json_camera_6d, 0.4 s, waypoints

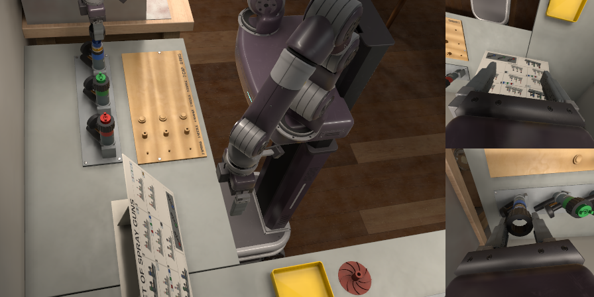R -406 -382 1510, -14 55 82, 34 81 -48, 50. L 20 101 1100, -15 55 82, 22 83 -52, 94. Base. Camera 1315, 15 -55 -82
{"right": {"position": [-0.406, -0.382, 1.510], "rotation": [0.930, -0.209, 0.302, 0.338, 0.808, -0.482], "gripper": 0.050}, "left": {"position": [0.020, 0.101, 1.100], "rotation": [0.963, -0.109, 0.245, 0.225, 0.826, -0.517], "gripper": 0.094}, "base": [0.000, 0.000, 0.000]}

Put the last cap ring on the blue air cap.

{"right": {"position": [-0.413, -0.367, 1.532], "rotation": [0.833, -0.379, 0.404, 0.534, 0.744, -0.402], "gripper": 0.043}, "left": {"position": [0.021, 0.101, 1.100], "rotation": [0.963, -0.109, 0.245, 0.224, 0.828, -0.514], "gripper": 0.094}, "base": [0.000, 0.000, 0.000]}
